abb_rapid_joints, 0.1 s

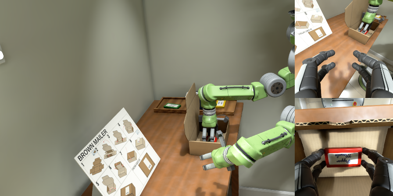R joints -26 -8 67 39 42 -121 -22, 479 1 793, 0 0 -100, 0 100 0, 93, tips 18 -56 147, 18 53 147, -18 53 147, -18 -56 147. L joints 60 -33 88 46 116 -147 57, 400 362 929, 52 -63 -57, -77 -64 0, 45, tips 19 31 146, 18 -31 146, -18 -31 146, -18 31 147. Torso joints 676. Base. Camera 190 1407 1638, 36 -85 -38, -93 -34 -12
T_ROB_R: MoveAbsJ [-26.3,-8.5,67.2,38.9,41.6,-120.9,-22.2], vmax, fine, tool0;
T_ROB_R: g_MoveTo 93.3;
T_ROB_R: Set_thumb [18.4,-56.4,146.7];
T_ROB_R: Set_index [18.4,52.9,146.6];
T_ROB_R: Set_middle [-18.4,53.1,146.6];
T_ROB_R: Set_ring [-18.4,-56.2,146.8];
T_ROB_L: MoveAbsJ [59.8,-33.5,88.3,45.6,115.9,-147.2,56.9], vmax, fine, tool0;
T_ROB_L: g_MoveTo 45.0;
T_ROB_L: Set_thumb [18.6,30.5,146.2];
T_ROB_L: Set_index [18.4,-30.5,146.4];
T_ROB_L: Set_middle [-18.4,-30.7,146.3];
T_ROB_L: Set_ring [-18.4,30.7,146.5];
Set_torso [676.1];
Set_base [0.0,0.0,0.0];

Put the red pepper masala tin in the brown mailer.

T_ROB_R: MoveAbsJ [-26.2,-8.5,67.2,39.0,41.6,-120.8,-22.3], vmax, fine, tool0;
T_ROB_R: g_MoveTo 99.8;
T_ROB_R: Set_thumb [18.4,-60.4,146.7];
T_ROB_R: Set_index [18.4,57.1,146.6];
T_ROB_R: Set_middle [-18.4,57.3,146.6];
T_ROB_R: Set_ring [-18.4,-60.3,146.8];
T_ROB_L: MoveAbsJ [59.8,-33.4,88.3,45.6,115.9,-147.2,57.0], vmax, fine, tool0;
T_ROB_L: g_MoveTo 45.4;
T_ROB_L: Set_thumb [18.5,30.6,146.2];
T_ROB_L: Set_index [18.4,-30.0,146.5];
T_ROB_L: Set_middle [-18.4,-31.4,146.3];
T_ROB_L: Set_ring [-18.4,30.6,146.4];
Set_base [0.1,0.0,0.0];
